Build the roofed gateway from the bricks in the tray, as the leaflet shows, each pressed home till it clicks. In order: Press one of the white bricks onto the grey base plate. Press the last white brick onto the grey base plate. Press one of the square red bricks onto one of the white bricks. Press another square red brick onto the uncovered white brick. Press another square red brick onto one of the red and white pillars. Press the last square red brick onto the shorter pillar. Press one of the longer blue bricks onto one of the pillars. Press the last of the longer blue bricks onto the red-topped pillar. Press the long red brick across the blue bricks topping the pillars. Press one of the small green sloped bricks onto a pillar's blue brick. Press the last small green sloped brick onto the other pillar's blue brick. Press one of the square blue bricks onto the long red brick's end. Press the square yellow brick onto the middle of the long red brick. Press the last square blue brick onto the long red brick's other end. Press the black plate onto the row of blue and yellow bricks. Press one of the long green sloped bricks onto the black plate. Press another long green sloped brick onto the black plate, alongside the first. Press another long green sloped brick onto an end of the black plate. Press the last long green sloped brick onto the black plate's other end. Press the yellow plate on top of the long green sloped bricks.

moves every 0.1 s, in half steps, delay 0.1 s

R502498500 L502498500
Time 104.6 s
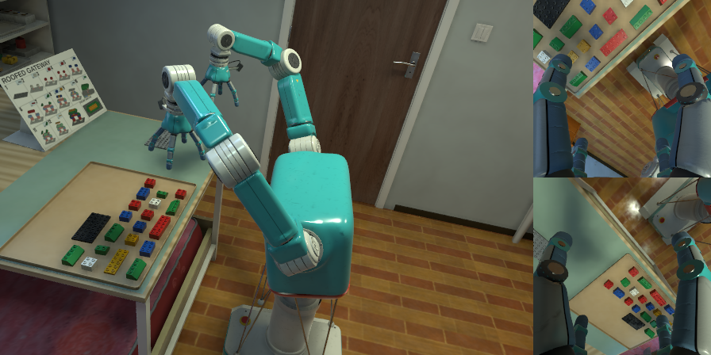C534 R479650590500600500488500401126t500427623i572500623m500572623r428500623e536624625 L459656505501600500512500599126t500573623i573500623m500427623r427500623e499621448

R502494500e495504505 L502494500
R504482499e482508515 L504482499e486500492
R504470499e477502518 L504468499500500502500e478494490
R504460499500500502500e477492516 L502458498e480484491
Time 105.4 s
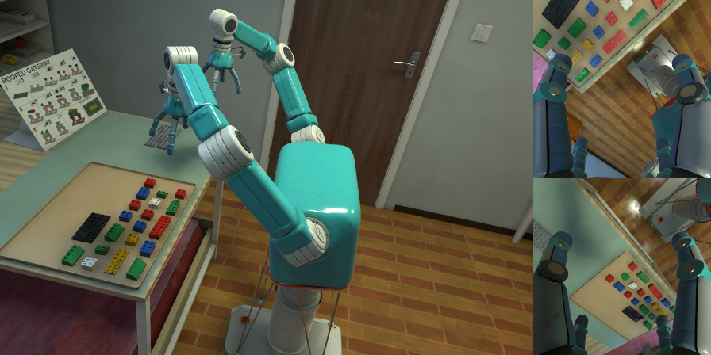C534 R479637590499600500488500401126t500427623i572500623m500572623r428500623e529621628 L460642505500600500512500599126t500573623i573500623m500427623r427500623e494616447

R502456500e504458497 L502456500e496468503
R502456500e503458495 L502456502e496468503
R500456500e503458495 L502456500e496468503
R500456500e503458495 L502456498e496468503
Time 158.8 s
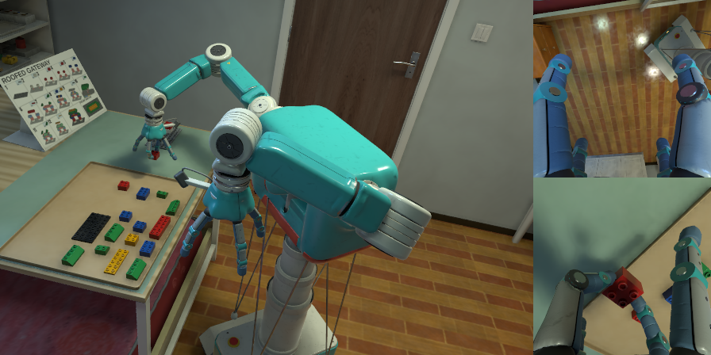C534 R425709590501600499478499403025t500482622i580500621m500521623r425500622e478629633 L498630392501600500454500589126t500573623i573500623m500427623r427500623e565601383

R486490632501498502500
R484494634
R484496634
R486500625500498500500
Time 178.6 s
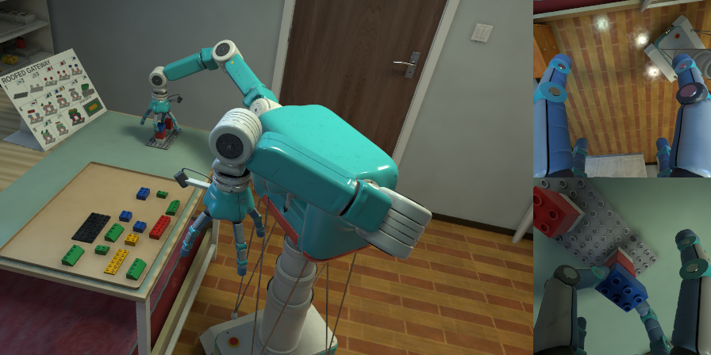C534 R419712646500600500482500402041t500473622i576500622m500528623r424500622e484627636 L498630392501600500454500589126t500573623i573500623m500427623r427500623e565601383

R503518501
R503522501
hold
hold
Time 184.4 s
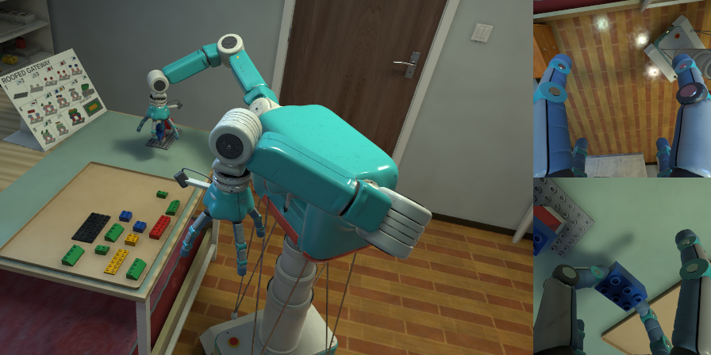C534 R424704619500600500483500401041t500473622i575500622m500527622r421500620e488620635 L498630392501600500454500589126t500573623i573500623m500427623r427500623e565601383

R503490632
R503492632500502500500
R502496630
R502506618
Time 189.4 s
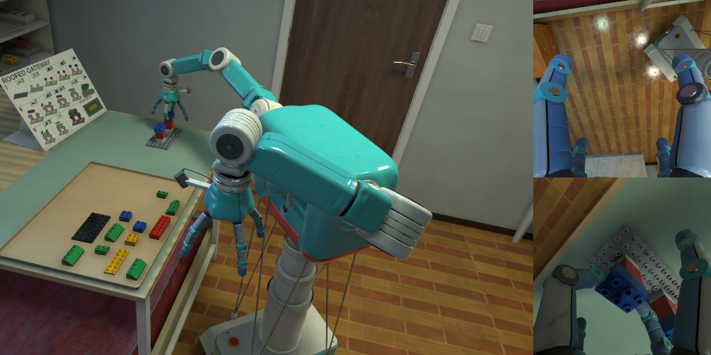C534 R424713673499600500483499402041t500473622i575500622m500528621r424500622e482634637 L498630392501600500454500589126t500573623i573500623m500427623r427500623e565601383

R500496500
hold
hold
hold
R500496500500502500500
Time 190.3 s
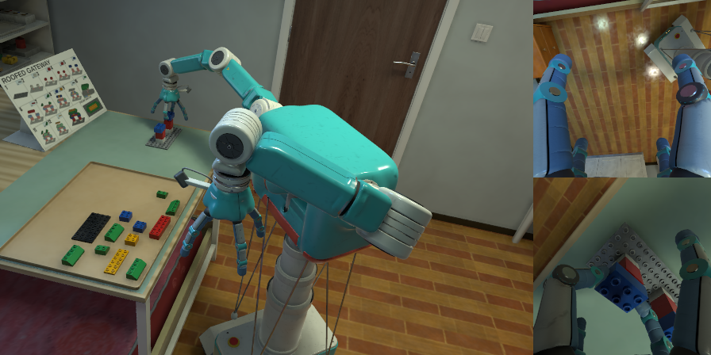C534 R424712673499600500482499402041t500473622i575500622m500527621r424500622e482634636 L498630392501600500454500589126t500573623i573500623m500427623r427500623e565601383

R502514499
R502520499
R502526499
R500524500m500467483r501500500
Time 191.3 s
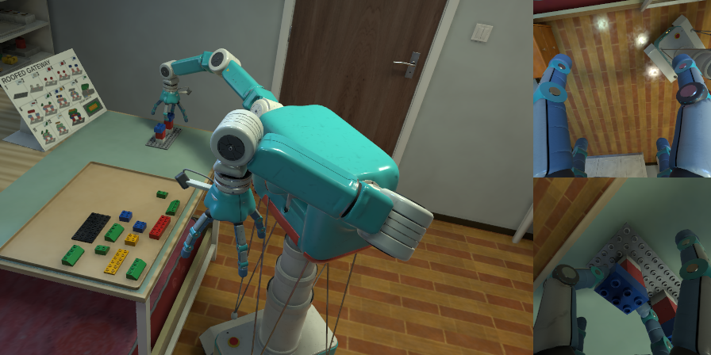C534 R424714674498600500481500402041t500473621i575500622m500528621r425500622e481635637 L499630392501600500454500589126t500573623i573500623m500427623r427500623e565601383

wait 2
R502520499t500517493m500474489
R502514499t500506498m500490498
R502508499t500499500m500500501
R502500499t500498500m500501500
R502482499t500497500m500502500
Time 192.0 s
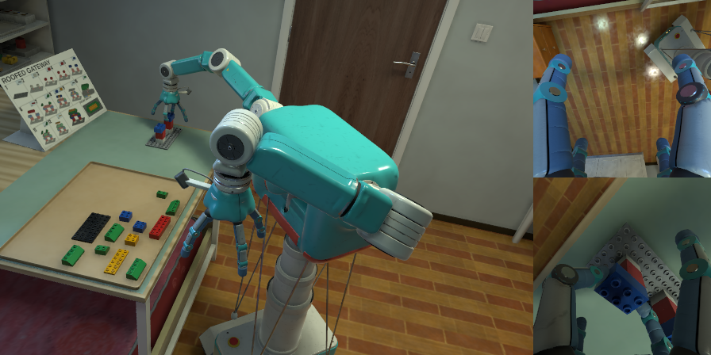C534 R424714673498600500482500402043t500472622i575500622m500529622r425500622e481635637 L498630392501600500454500589126t500573623i573500623m500427623r427500623e565601383

R501458496500502500500t500497500m500503500
R505440477500508500500t500487501i510500495m500513501r490500495
R509440451500516500500i514500492r487500493
R513458413500524500500i515500491r484500491
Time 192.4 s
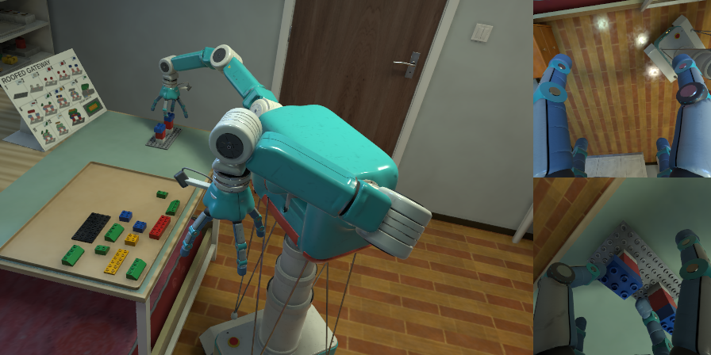C534 R424707671499600500479499402053t500466622i577500621m500533622r424500621e484630637 L498630392501600500454500589126t500573623i573500623m500427623r427500623e565601383

R516480385500532500500i511500492
R517492371500536500500t500498500i508500494m500502500r492500494e535454497
R519498369498536501500i505500496r495500496
R518502367498536501500
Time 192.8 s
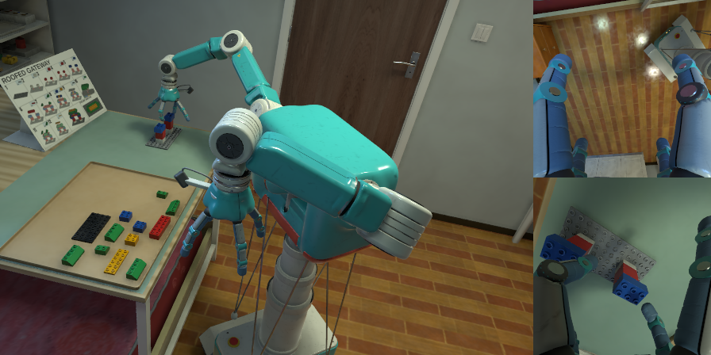C534 R427702649499600501459500409072t500457623i593500611m500542623r408500612e492616636 L498630392501600500454500589126t500573623i573500623m500427623r427500623e565601383

R521504368499536498500i502500498
R520504366499538498500i501500499r499500499
R520504366497538499500
R520504366498538501500
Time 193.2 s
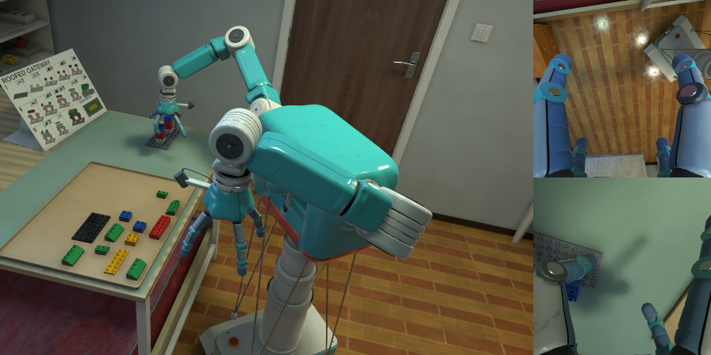C534 R431702620499600501436500423073t500456623i596500609m500543623r404500609e493613635 L498630392501600500454500589126t500573623i573500623m500427623r427500623e565601383

R519506369500536500500
R519506369500536500500
R517506370498538501500
R519504369498538501500
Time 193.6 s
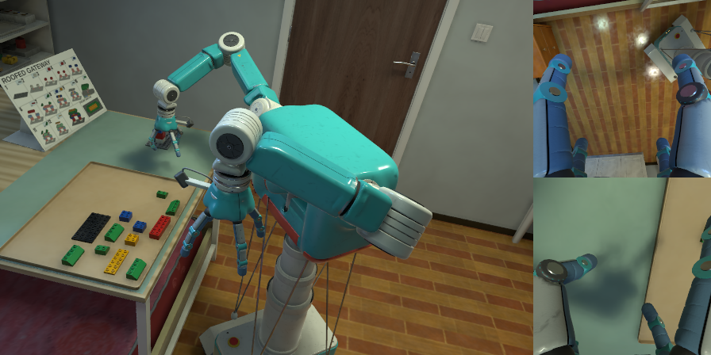C534 R435704592499600501418500442073t500456623i596500609m500543623r405500610e486621635 L498630392501600500454500589126t500573623i573500623m500427623r427500623e565601383

R519504369499536498500r498500498
R518506367499536498500e410598446
R519506369500538500500
R520504366500538500500
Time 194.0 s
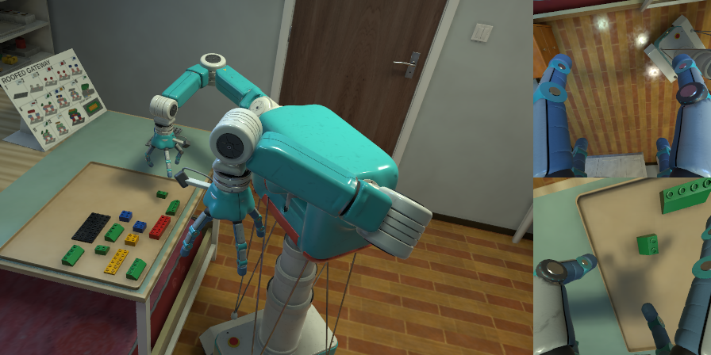C534 R439705563500600501406500466073t500456623i596500609m500543623r405500610e469641628 L498630392501600500454500589126t500573623i573500623m500427623r427500623e566601383

R521504368498536501500
R521508368498536501500
R519510371500538500500
R518516386500536500500
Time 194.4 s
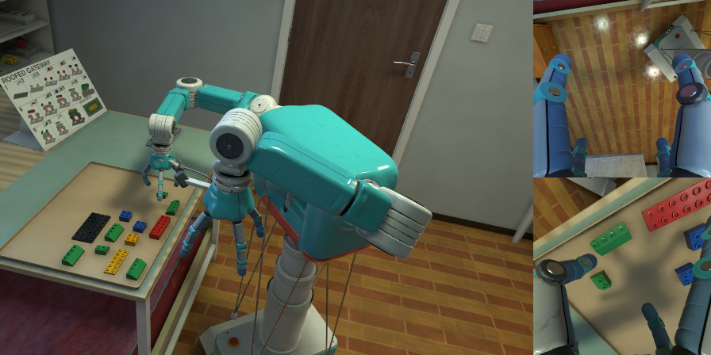C534 R443707535500600500400500493073t500456623i596500609m500543623r405500610e452657606 L498630392501600500454500589126t500573623i573500623m500427623r427500623e566601383

R516522404501534502500
R512522428499528503500
R509518451498520501500
R506510475498512501500
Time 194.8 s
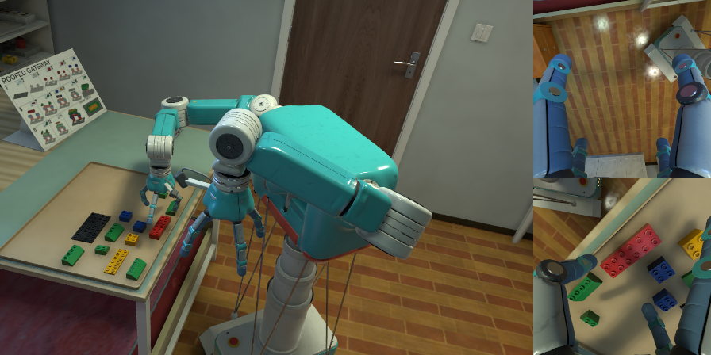C534 R446711513500600501402500518073t500456623i596500609m500543623r405500610e446665585 L498630392501600500454500589126t500573623i573500623m500427623r427500623e566601383

hold
hold
hold
R501530502499500498500t500504500m500496500
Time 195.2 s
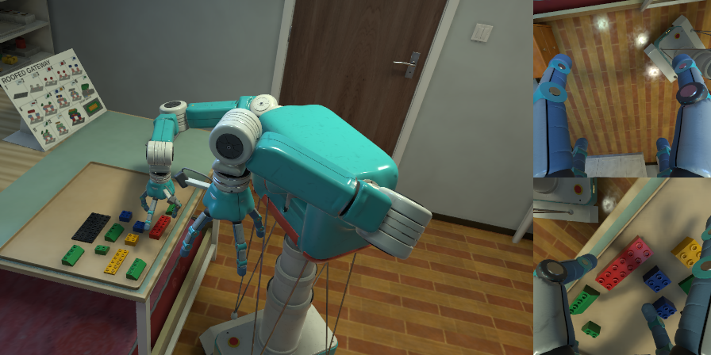C534 R447713510500600500403500523073t500456623i596500609m500543623r405500610e446667582 L498630392501600500454500589126t500573623i573500623m500427623r427500623e565601383

R499562503t500512500m500488500
R501564502e508526504
R501546502t500511500m500488500
R500528500t500511500m500488500
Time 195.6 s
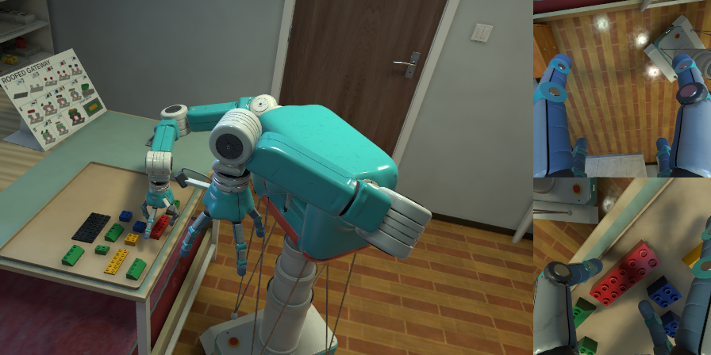C534 R446723510501600500403501523056t500466623i596500609m500535623r405500610e447671583 L498630392501600500454500589126t500573623i573500623m500427623r427500623e565601383

R503516501t500511500m500489500
Rt500511500m500488500
Rt500502500m500496499r499500499
R500498500t500509496i497500502m500485494r501500500
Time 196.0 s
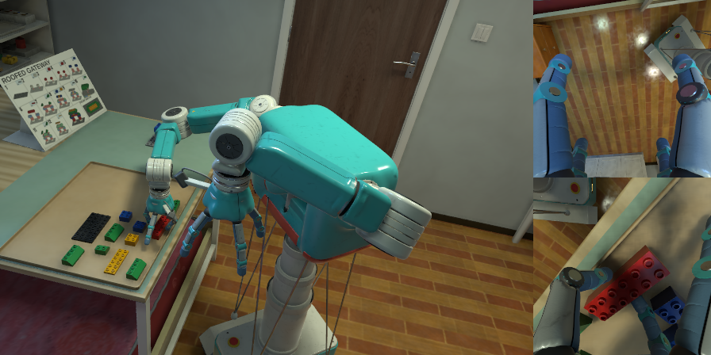C534 R447728510501600500403501523030t500478623i596500609m500522623r405500610e448673583 L498630392501600500454500589126t500573623i573500623m500427623r427500623e565601383

Rt500516491i495500504m500476486r503500503
R500492500t500521488i495500504m500472483r505500504
R500470500t500517491i495500504m500477487r506500505
R500448506t500516492i495500504m500478488r506500505
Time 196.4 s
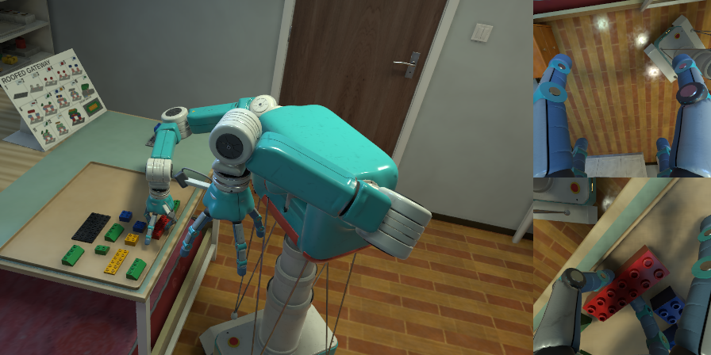C534 R446727510501600500403501523026t500480622i592500612m500519622r408500612e448673583 L498630392501600500454500589126t500573623i573500623m500427623r427500623e565601383

R496436533t500510496i494500504m500486494r505500504
R491434566i494500504
R485450598500498500500i494500504
R482466620i494500503
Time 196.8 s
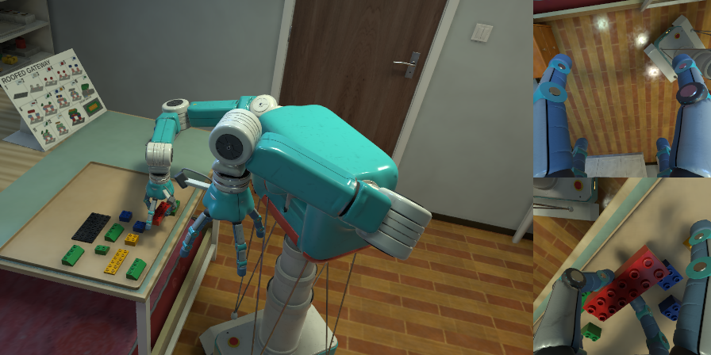C534 R445715517500600500403500523026t500480622i586500616m500520622r414500617e447666590 L498630392501600500454500589126t500573623i573500623m500427623r427500623e565601383

R480474627i494500503
R480476627i494500503
R481476629500498500500i495500503
R481476629
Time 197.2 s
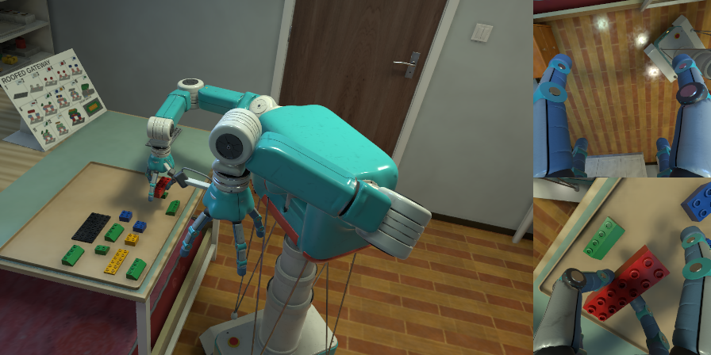C534 R441710544500600500403500522026t500480622i579500620m500520622r415500618e457655615 L498630392501600500454500589126t500573623i573500623m500427623r427500623e565601383

R479476630
R479476630
R479476630
R479476630500498500500
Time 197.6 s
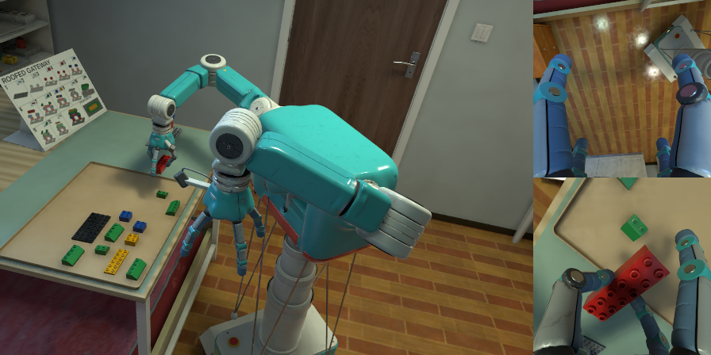C534 R436705571500600500402500521026t500480622i576500622m500520622r415500618e474637632 L498630392501600500454500589126t500573623i573500623m500427623r427500623e565601383

R480476627
R480476627
R479478632
R479480632
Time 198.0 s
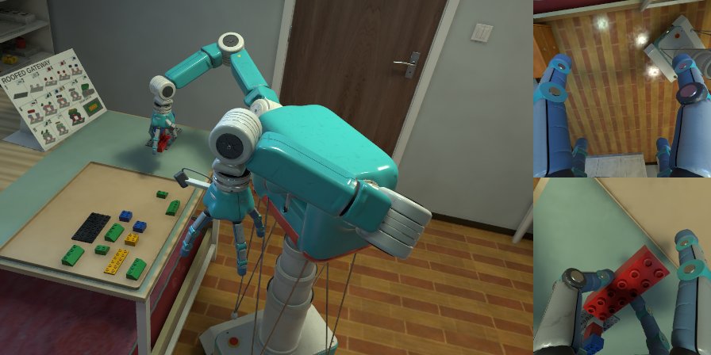C534 R431701599500600500402500520026t500480622i575500622m500520622r415500618e488618634 L498630392501600500454500589126t500573623i573500623m500427623r427500623e565601383

R479484630502498499500
R481490629
R479494632
R480498627500498500500
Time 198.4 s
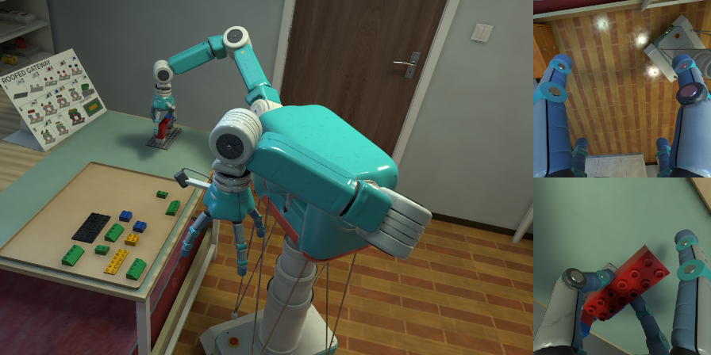C534 R426698627500600500402501520026t500480622i575500622m500520622r415500618e492613634 L498630392501600500454500589126t500573623i573500623m500427623r427500623e565601383

R482504616t500512495m500484493
R486512602t500511495m500486494
R489516578503498501500
R492520556
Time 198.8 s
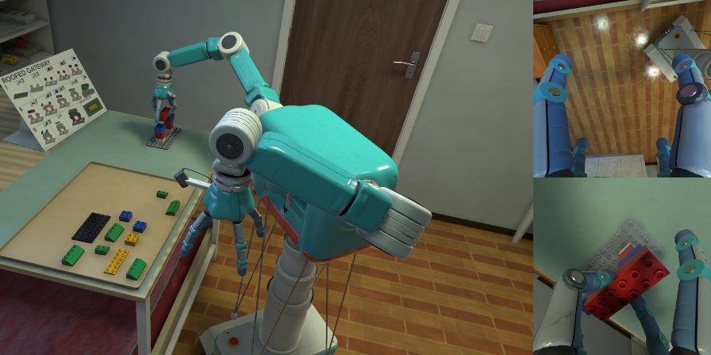C534 R422699652501600499402501519026t500480622i575500622m500520623r415500618e488620635 L498630392501600500454500589126t500573623i573500623m500427623r427500623e565601383

R495522529
R499524509
R500518500
R502510499
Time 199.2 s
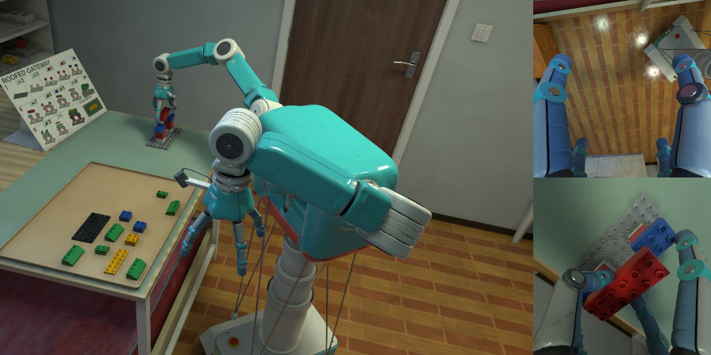C534 R421704660500600500402500518026t500480622i575500622m500520623r415500618e485626636 L498630392501600500454500589126t500573623i573500623m500427623r427500623e565601383

R502504499
hold
hold
hold
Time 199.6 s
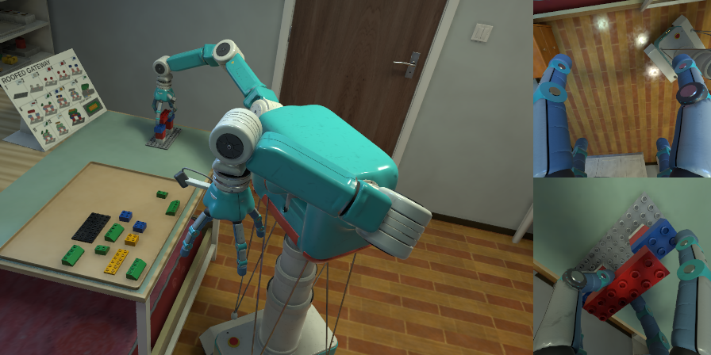C534 R421706660500600500402500518026t500480622i575500622m500520623r415500618e485626636 L498630392501600500454500589126t500573623i573500623m500427623r427500623e565601383

R503500501499500498500
R505502502
R504502501
R503502501
R503502501
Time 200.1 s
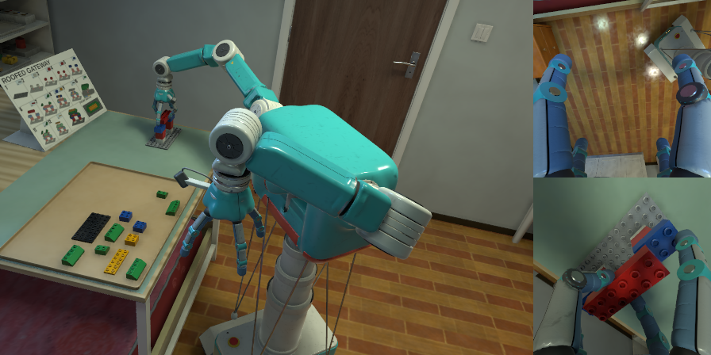C534 R421707660501600500402501518026t500480622i575500622m500520623r415500618e484627636 L498630392501600500454500589126t500573623i573500623m500427623r427500623e565601383

R501506502
R500508500
R502512499
R502518499t500511495m500484492
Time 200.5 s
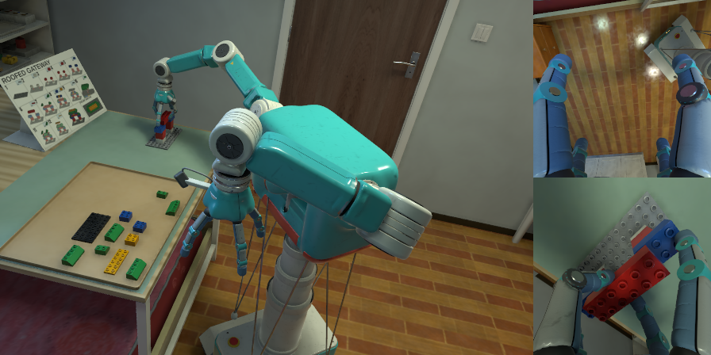C534 R422708660501600500402501519026t500480622i575500622m500520623r415500618e484627636 L498630392501600500454500589126t500573623i573500623m500427623r427500623e565601383

R500522500t500513494m500480490
R500520500t500515492m500477488
Rt500518490m500475486
Rt500520489m500473484
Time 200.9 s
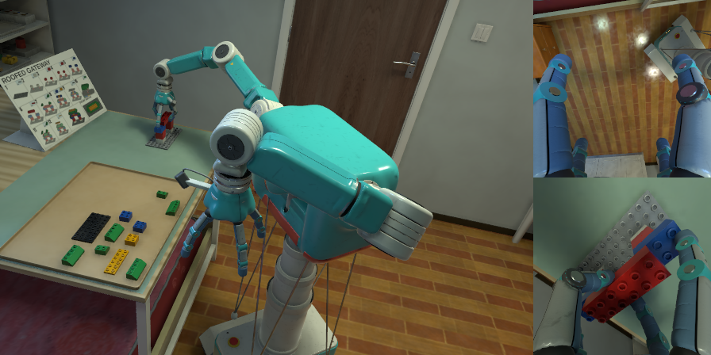C534 R421709660500600500402500519025t500481622i575500622m500519621r415500618e484628636 L499630392501600500454500589126t500573623i573500623m500427623r427500623e565601383

Rt500522487m500470481
Rt500517491m500477487
R502508499t500506498m500491497
R502504499t500499500m500501500
R502500499t500498500m500502500
R502494499t500497500m500503500
R500480500t500496500m500503500
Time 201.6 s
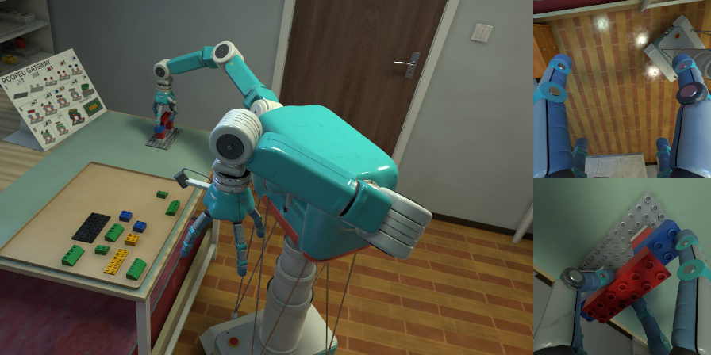C534 R422709660501600500402501518029t500479622i575500622m500521622r415500618e484628636 L498630392501600500454500589126t500573623i573500623m500427623r427500623e565601383

R499466498498498501500t500487501i510500494m500513501r495500496
R502452493498486501500t500480501i515500491m500520501r494500496
R506448481500470500500i515500490r494500495
R509458453500452500500i512500492r493500494
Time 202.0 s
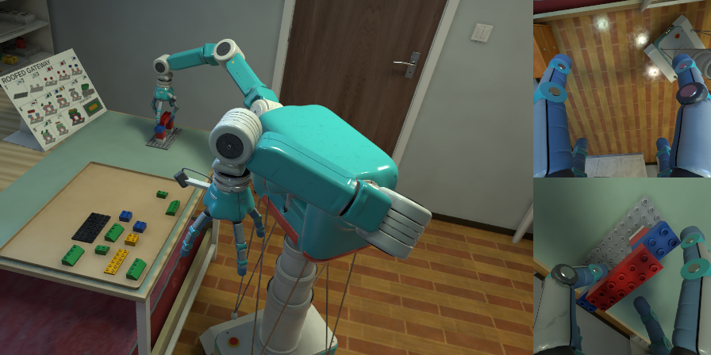C534 R422703659501600499401501514052t500467623i583500618m500532623r412500615e485625636 L498630392501600500454500589126t500573623i573500623m500427623r427500623e565601383

R513472426500438500500t500496500i508500494m500505500r494500495
R515484415500432500500i505500496r495500496
R515494413499430498500
R515498413497430499500i501500499m500501500r499500499e515488501
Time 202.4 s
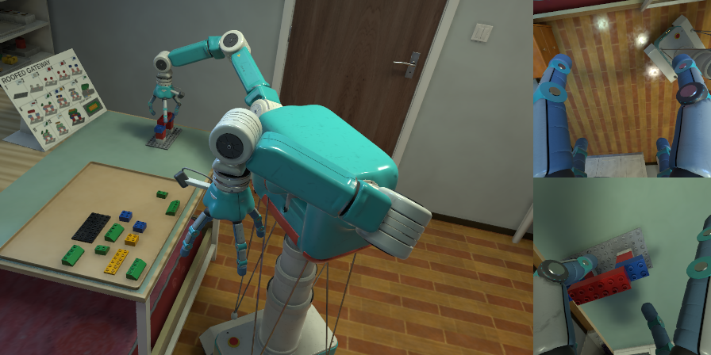C534 R424697645501600500404501472073t500457623i595500610m500543623r405500610e490616635 L498630392501600500454500589126t500573623i573500623m500427623r427500623e565601383

R516500412498432501500i502500498
R516500412498432501500i503500497
R516502412499432498500
R515506413499430498500
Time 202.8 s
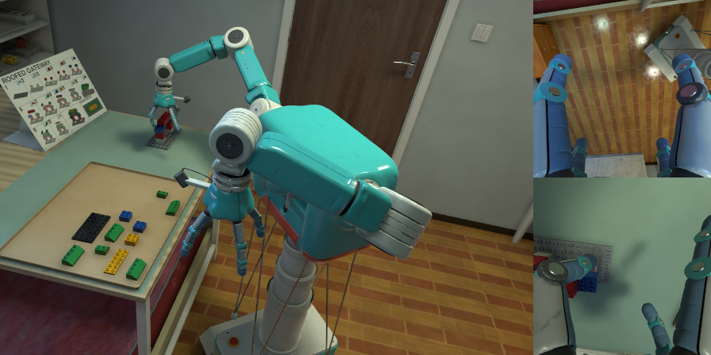C534 R427697626500600500430501428073t500456623i594500610m500543623r404500609e493614635 L498630392501600500454500589126t500573623i573500623m500427623r427500623e565601383

R515508415498432501500
R516510412498432501500
R516512412498432501500
R515514413499430498500
